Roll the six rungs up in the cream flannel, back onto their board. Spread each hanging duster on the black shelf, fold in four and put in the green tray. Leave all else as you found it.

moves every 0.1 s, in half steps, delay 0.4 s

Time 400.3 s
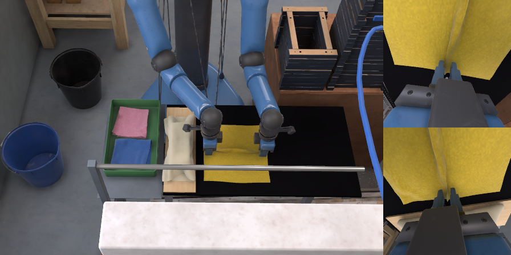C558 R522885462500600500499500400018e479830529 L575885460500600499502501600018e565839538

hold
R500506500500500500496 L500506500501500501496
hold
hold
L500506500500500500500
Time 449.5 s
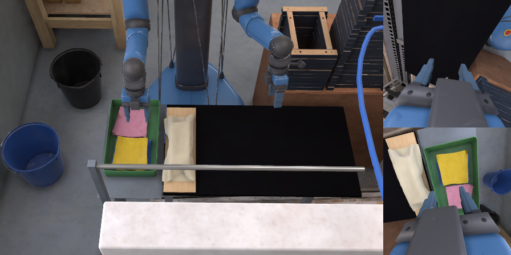C558 R456843473498597477400499502058e454814560 L583842492504596472488528595064e558813579

R498486513
hold
hold
hold
hold
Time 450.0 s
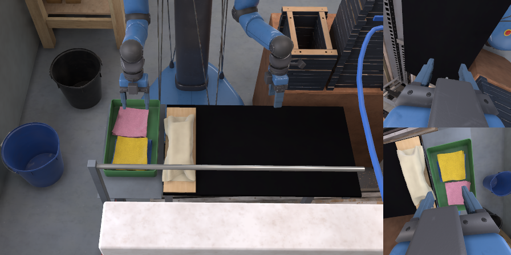C558 R455835480499595469400500502070e453814570 L583842492504596472488528595064e558813579

hold
hold
hold
hold
hold
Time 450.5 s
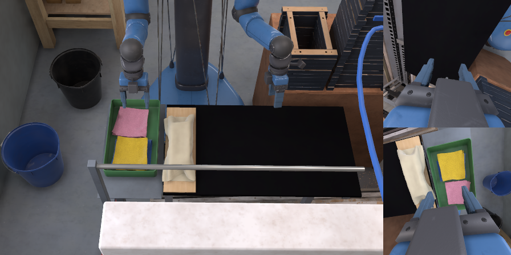C558 R455835480499595470400500502070e453814570 L583842492504596472488528595064e558813579

hold
hold
hold
hold
hold
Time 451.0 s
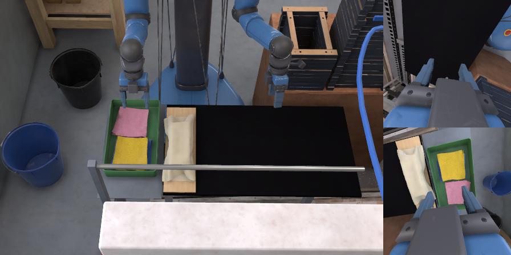C558 R455835480499595470400500502070e453814570 L583842492504596472488528595064e557813579

done
